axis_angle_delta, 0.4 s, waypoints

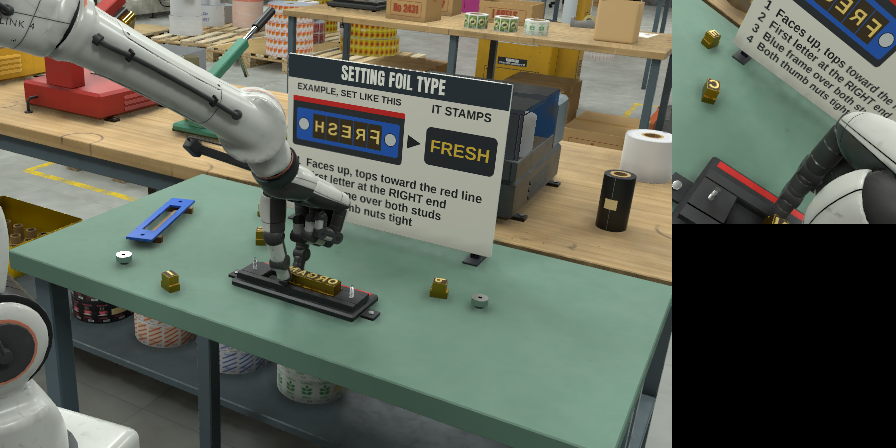R 504 -177 44, 1 0 -100, 98 -19 1, 8, tips 21 44 176, 22 82 178, 10 64 89, -15 61 79, -31 60 72. Base. Camera -505 -596 553, 88 31 -37, 35 -94 4

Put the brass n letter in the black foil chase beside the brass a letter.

position: 0.0 0.0 -0.1; rotation: -0.14 0.98 0.15 0.2; gripper: 1.3; thumb: 0.0 -0.3 0.0; index: -0.1 0.5 0.0; middle: 0.0 0.0 0.0; ring: 0.0 0.1 0.0; little: 0.1 0.0 0.0
base: 0.0 0.0 0.0
